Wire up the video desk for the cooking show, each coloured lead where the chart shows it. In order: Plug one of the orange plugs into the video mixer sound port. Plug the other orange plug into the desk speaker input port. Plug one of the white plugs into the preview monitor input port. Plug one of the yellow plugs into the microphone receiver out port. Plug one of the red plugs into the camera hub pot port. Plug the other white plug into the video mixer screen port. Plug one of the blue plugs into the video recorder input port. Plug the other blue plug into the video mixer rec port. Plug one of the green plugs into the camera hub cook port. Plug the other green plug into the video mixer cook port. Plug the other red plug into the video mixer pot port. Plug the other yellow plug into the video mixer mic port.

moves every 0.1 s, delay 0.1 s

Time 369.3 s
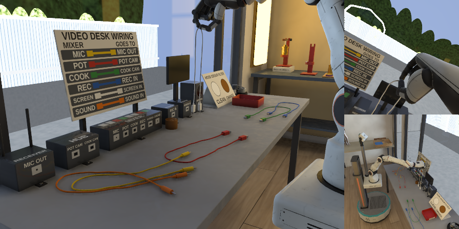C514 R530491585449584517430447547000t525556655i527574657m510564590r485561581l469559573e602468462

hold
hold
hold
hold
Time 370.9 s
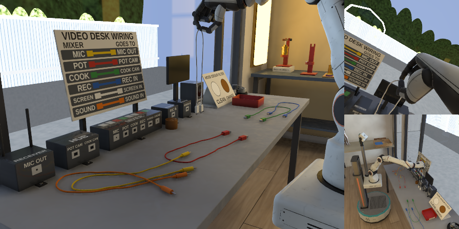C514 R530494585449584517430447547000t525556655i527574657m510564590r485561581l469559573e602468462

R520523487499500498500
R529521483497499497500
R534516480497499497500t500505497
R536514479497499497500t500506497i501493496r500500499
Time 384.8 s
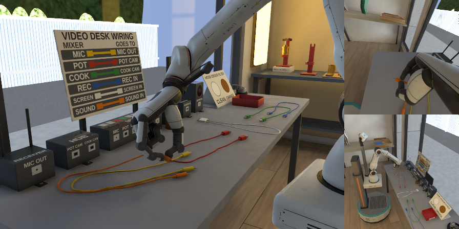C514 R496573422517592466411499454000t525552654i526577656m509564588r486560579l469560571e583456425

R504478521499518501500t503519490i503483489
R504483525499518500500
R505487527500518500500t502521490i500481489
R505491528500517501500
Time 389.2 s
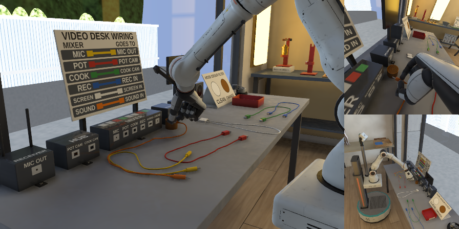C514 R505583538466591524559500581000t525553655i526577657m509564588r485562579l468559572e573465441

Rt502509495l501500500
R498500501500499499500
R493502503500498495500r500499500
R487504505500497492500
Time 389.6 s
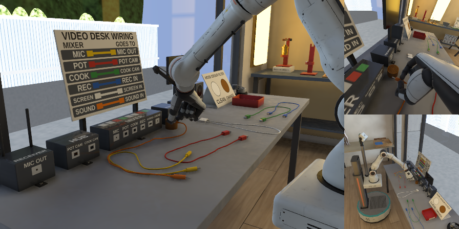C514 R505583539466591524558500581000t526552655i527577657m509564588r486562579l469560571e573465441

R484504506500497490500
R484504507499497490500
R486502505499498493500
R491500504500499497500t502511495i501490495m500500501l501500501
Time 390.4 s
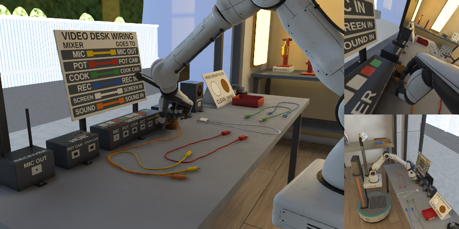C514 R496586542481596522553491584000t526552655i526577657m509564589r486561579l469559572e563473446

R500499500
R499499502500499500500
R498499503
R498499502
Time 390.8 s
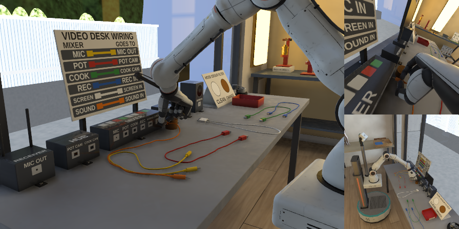C514 R496586543481596522552491585000t526552655i527577657m509564589r486561579l469559572e563473446

R498500501
R497499502
R497499502
R496498502t502511494i501489494
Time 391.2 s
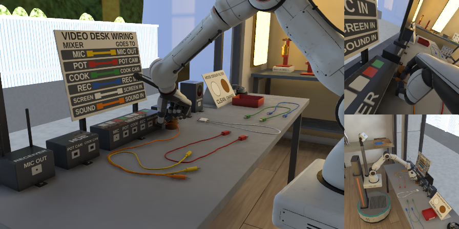C514 R495586544481596521552491585000t525553654i527577657m509564589r486561579l469559572e562474447

R496499502t503513493i502487493
Rt504515492i503486492
Rt504517492i503484491
Rt504519490i502482489
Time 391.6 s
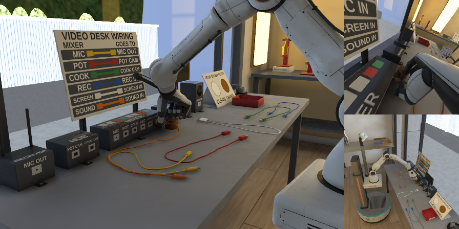C514 R495586544481596522552491585000t525553654i528577657m509564589r486561579l469559572e562474447

Rt504520489i500480487
Rt506520489
hold
hold
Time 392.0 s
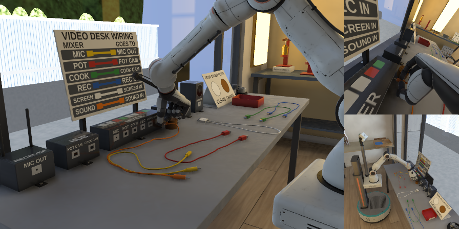C514 R494586544481596521552491585000t522553654i528577657m509564589r486561579l469559572e561475447

hold
R498498502t508520489i503481488
R497498502
R497499502
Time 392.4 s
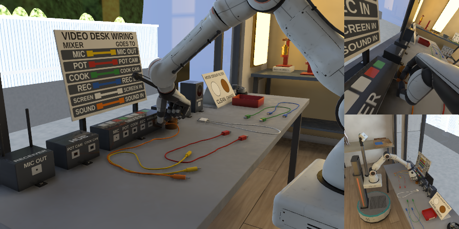C514 R494586544481596521552491585000t522553654i526577657m509564589r486561579l469559572e561475447

hold
hold
R502498499
R507498496
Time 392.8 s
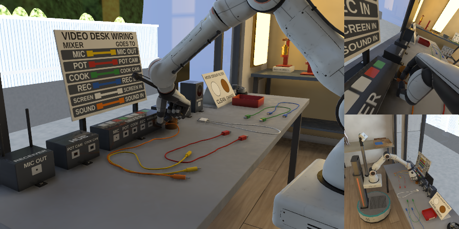C514 R494586544481596522552491585000t523553654i526577657m509564589r486561579l469559572e561475447

R507499496i504482489
Rt506517491i503486492m500500499r500501499
Rt506512494i502490495m500500498r500501498l500501499
Rt505510495i501493496
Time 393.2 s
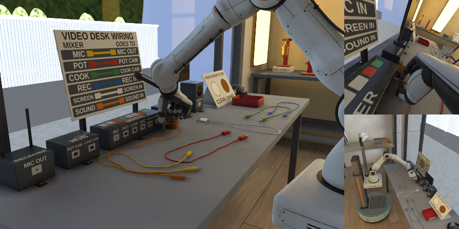C514 R495586543481596522552491585000t525552655i527576657m509564589r486561579l469560572e562473446

Ri500492496r500500499
Ri501493496m500500501l501499501
hold
hold
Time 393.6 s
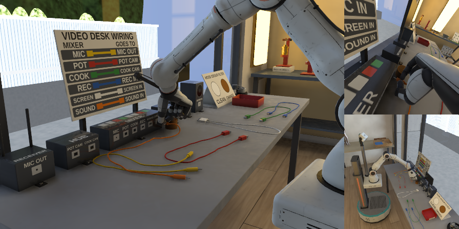C514 R495586543481596522552491585000t527552655i526577657m509564588r486562578l469560571e562473446

R501499500
hold
R500499502499497499500
R499500503498496499500
R499500503499497499500
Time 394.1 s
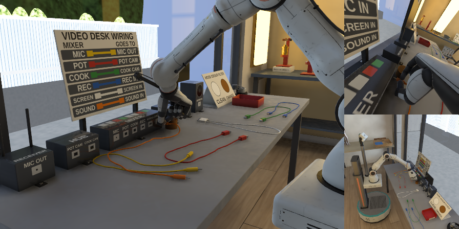C514 R495586544481596520550492586000t527552655i526577657m509564588r486562578l469559571e563473447

R498499502
R497499502
R497499502
R498499501
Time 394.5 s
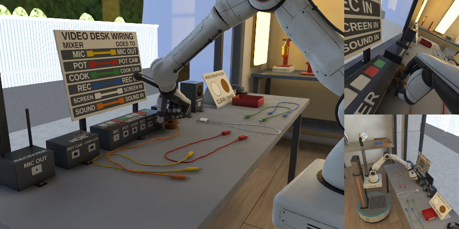C514 R494586545482596519548492587000t527552655i526577657m509564588r486562578l469559571e562474447

R497499501500500501500t502512493i502490495r499500501
R497499501t502514492i502488494
Rt502516492i502487493
Rt503518490i503485491
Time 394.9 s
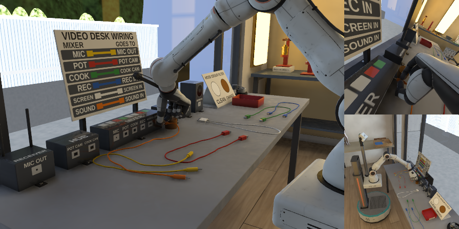C514 R494586545481596519548492587000t526552655i526577657m509564588r485561579l469559572e562474448

Rt503520489i504483490
R497499501t503521488i504482489
R496499502
R495499502
R495499502
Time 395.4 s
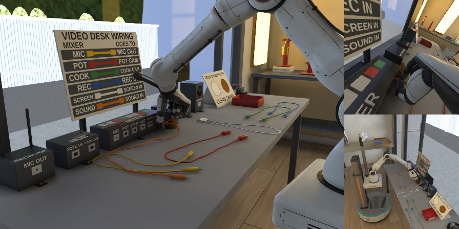C514 R494586545482596519548492587000t526552655i526577657m509564588r485561580l469559572e562475448

hold
hold
hold
R501499498
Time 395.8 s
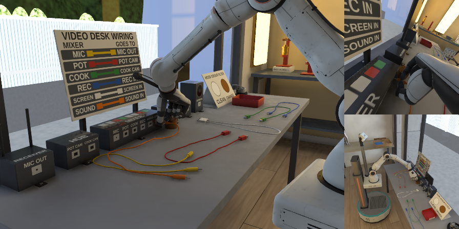C514 R494586545481596519548492587000t525552655i526577657m509564588r485561580l469559572e562475448

R505499495
R506499495
R504499498t503517491i503486492r500500499
Rt503514493i502488494
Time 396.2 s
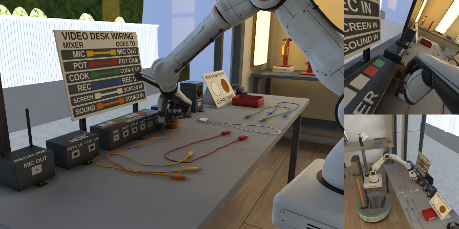C514 R495586544481596519548492587000t526552655i526577657m509564588r485561580l469559572e563473447

Rt502510495i501492496m500500499
hold
R501499499m499500500
Rm500500501
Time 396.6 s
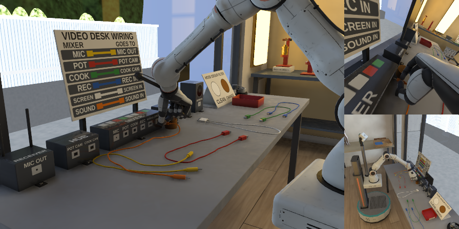C514 R495586544481596519548492587000t526552655i526577657m509564588r485561579l469559572e563473447

hold
hold
hold
R500498501501504501500
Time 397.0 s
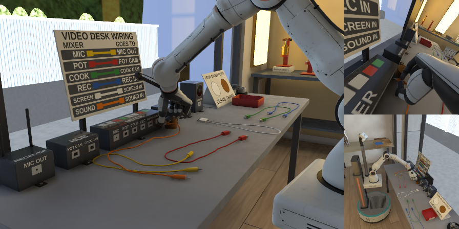C514 R495586544481596519548492587000t526552655i526577657m509564588r485561579l469559572e563473447

R499498502502508502500
R497498502t502512494i502491496
R497499502t502514493i502489495
R498499502t502513493i502490495
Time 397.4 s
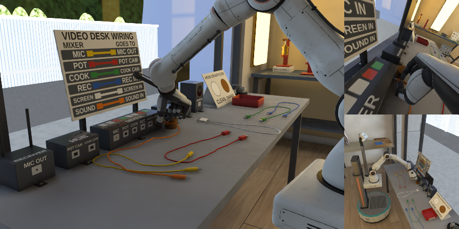C514 R494586545481596522555492583000t526552655i526577657m509564588r485561579l469559572e561475447

R498499502t502511494i501492496
R498499502i502491496
R497499502t503514492i502489494
Rt503516491i502487493
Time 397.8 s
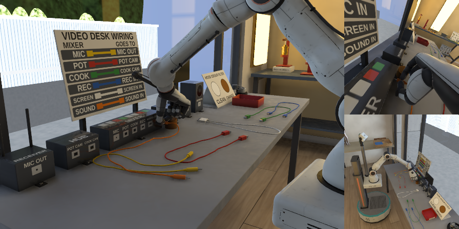C514 R494586545481596522555492583000t525552655i526577657m509564589r485561579l469559572e561475448

Rt504518490i503485491
Rt504519489i504484490
Rt504521488i504482489
hold
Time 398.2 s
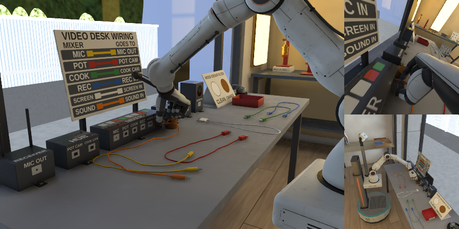C514 R494586546481596522554492583000t525552655i526577657m509564589r485561579l469559572e561476448

R497499502
R495499502
hold
R496498502
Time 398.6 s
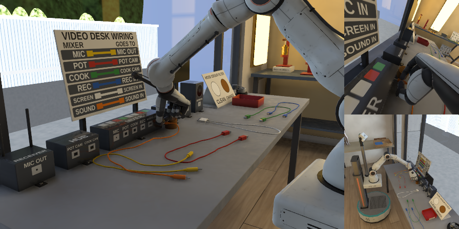C514 R493586546481596522555491583000t524552655i526577657m509564589r485561579l469559572e560476448

hold
hold
R501498499
R506498496
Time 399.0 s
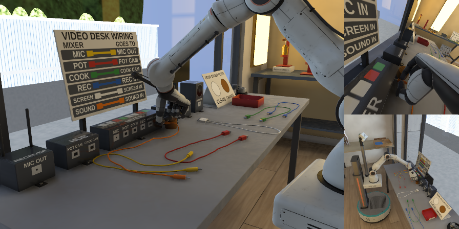C514 R493586546481596522554492583000t524552655i526577658m509564589r485561579l469559572e560476448

R506499496
R504499498t504517490i503485491
Rt503513493i502489494m500500499r500501498l500501499
Rt503510495i502492496r500501499
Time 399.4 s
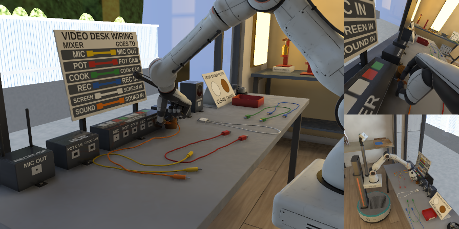C514 R495585545481596522554492583000t525552655i526577657m509564589r485561579l469559572e562474447

hold
Rm500500501l501499501
hold
hold
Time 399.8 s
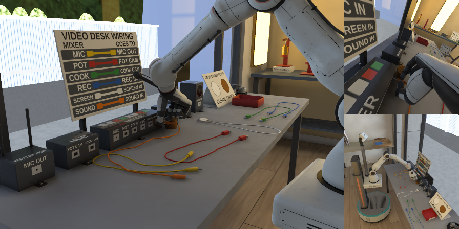C514 R495585545481596522554492583000t526552655i527577658m509564589r486562578l468559571e562474447

R500501500501502501500
R500502501
R499501501501501500500
R498500502
R497500502
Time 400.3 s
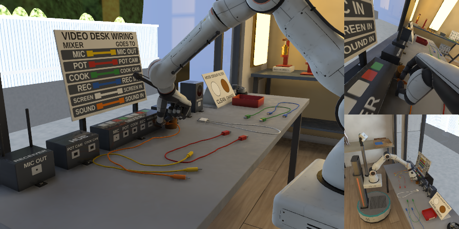C514 R495586545481595524556491582000t526552655i527577658m509564589r486562579l468559572e561475447

R498499502
R498499501
R497499502t503513493i501490494r500499501
Rt503514492i501488493
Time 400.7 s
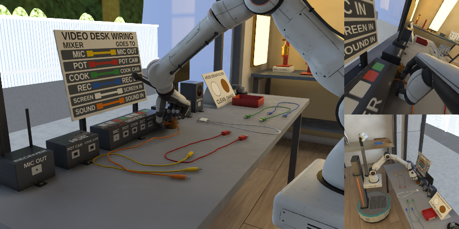C514 R494586546481595524556491582000t525552655i527577658m509564589r486562579l468559572e560476448

Rt504516491i503486492
Rt504518490i503484491
Rt504520489i503482489
R497499500t504520489i500480487
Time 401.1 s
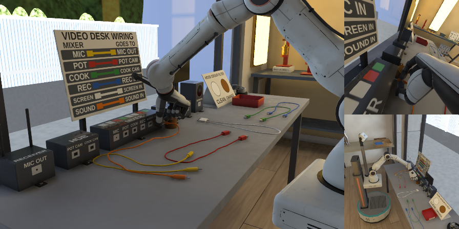C514 R494586546481595524556490582000t525553654i530578658m509564589r486561579l468559572e560476448

hold
R499499500t507520490
hold
hold
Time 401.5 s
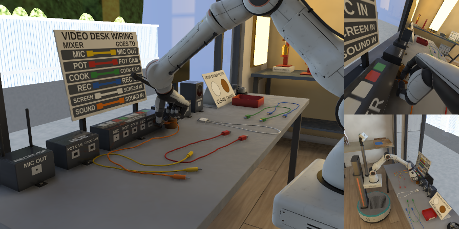C514 R493586546481595524556491582000t523553654i527578658m509564589r486561579l468559572e560476448

R499499501
R498499501
R498499501
hold
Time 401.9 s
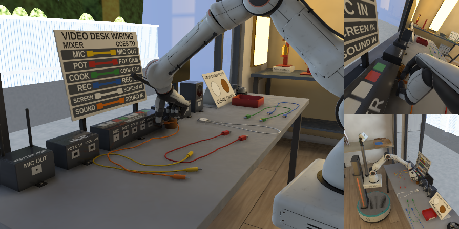C514 R493586546481595524556491582000t524553655i527577658m509564589r486561579l468559572e559477448

hold
R504498497500502501500
R510496492500503502500
R520496488500504503500t506519490i503483489r500501499
R527496486500505503500t505514492i502487492m500500499l500501499
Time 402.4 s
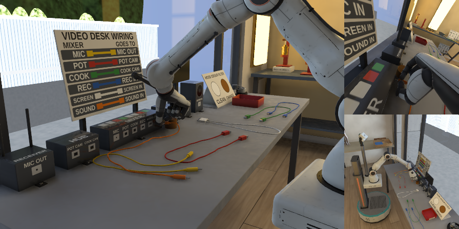C514 R494586545481595524558491581000t524553655i527577658m509564589r486561579l468559572e561475447

R531499490499506503500t505510495i502491495r499501498
R531501494499506504500t504512494i502490494r499500499
R532504499499506504500t503514493i502488493l501500501
R531506501499506503500t503513493
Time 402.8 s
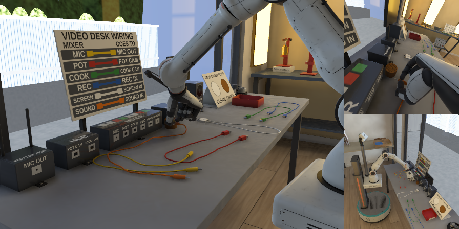C514 R506585541477594526565495576000t526552655i527577658m510564588r485562578l468560571e568469444

R526510502499506502500t503510495i502492496
R518513501499505502500m500500501
R511514500500504502500i501491495
R505512499500503501500t502510495
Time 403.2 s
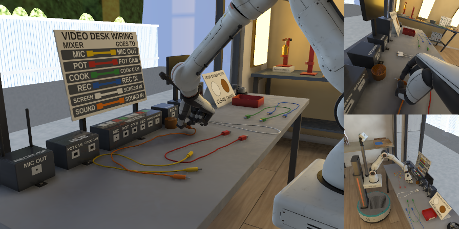C514 R517590541475593527571499570000t527552655i527577658m510564588r485562579l468560572e571467445

R501506499
hold
hold
hold
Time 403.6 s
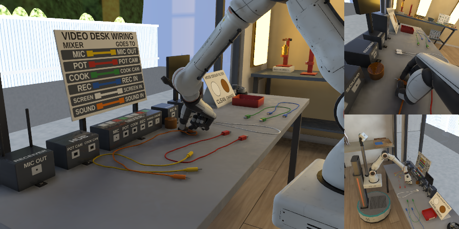C514 R518593541475593527573500569000t527552655i526577657m510564589r485562579l468560572e570468446

hold
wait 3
Rt501505498i501496498
Rt500501500i500499500l500500501
Rt500499500i500501500l500500501
